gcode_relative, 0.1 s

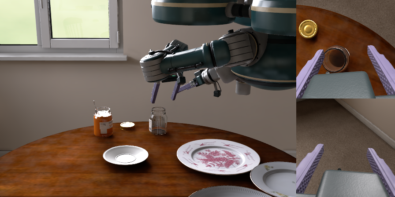R 495 -156 105, 85 8 -51, 9 -100 0, 80. L 400 77 131, 41 -13 -90, -30 -95 0, 80. Camera -558 1130 560, 67 -68 -29, -71 -70 0

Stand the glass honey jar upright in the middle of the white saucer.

T2 G91 G1 X-8.6 Y10.9 Z-2.0 A0.0 B0.0 C1.0 S80.0
